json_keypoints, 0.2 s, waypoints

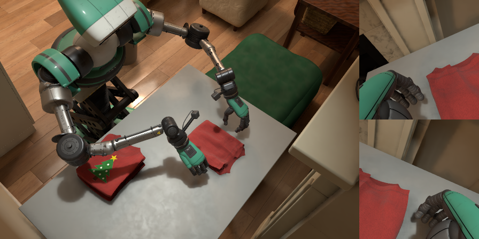R 658 -71 827, 3 23 -97, 98 -18 -2, 43, tips 15 19 124, 21 76 125, 4 77 125, -13 75 122, -27 76 109. L 675 153 828, 0 -23 -97, -100 -7 1, 39, tips 15 -20 124, 21 -74 126, 4 -75 125, -13 -75 122, -28 -78 109. Base. Camera 899 -602 1952, -30 47 -83, 80 60 5
{"right": {"points": [654.9, -98.7, 944.0, 627.2, -65.9, 827.7, 688.9, -77.1, 826.7], "thumb": [15.1, 18.9, 124.0], "index": [20.8, 76.4, 125.3], "middle": [3.9, 76.9, 125.5], "ring": [-12.7, 75.2, 122.0], "little": [-27.2, 76.4, 108.8]}, "left": {"points": [674.8, 180.3, 944.7, 645.7, 150.7, 828.3, 705.0, 154.7, 827.6], "thumb": [15.0, -19.8, 124.5], "index": [20.8, -73.7, 125.7], "middle": [4.0, -74.8, 125.1], "ring": [-12.6, -75.4, 121.8], "little": [-27.5, -78.1, 109.3]}, "base": [0.0, 0.0, 0.000]}

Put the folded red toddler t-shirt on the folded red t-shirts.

{"right": {"points": [661.1, -99.1, 951.1, 636.3, -67.5, 834.8, 690.8, -75.8, 833.9], "thumb": [15.2, 21.3, 124.4], "index": [20.7, 70.5, 124.8], "middle": [3.9, 72.7, 125.0], "ring": [-12.7, 72.5, 122.0], "little": [-27.2, 73.9, 109.1]}, "left": {"points": [682.2, 179.0, 951.2, 651.7, 150.8, 834.8, 710.5, 153.2, 833.7], "thumb": [15.4, -20.6, 124.0], "index": [20.8, -72.1, 125.6], "middle": [4.0, -72.3, 125.1], "ring": [-12.6, -73.2, 121.8], "little": [-27.3, -75.0, 109.0]}}
